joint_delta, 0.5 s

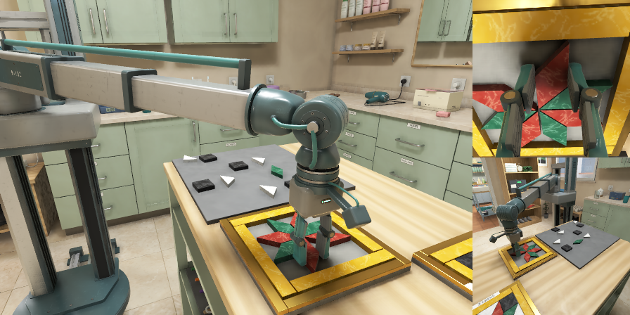R joints -39 85 229 234 0 -85 40, 764 578 29, 0 0 -100, -1 -100 0, 33. Torso joints 671. Base. Camera 1094 316 346, -88 34 -33, 37 93 -3

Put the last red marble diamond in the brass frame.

R500499500500501501495515 B500500500
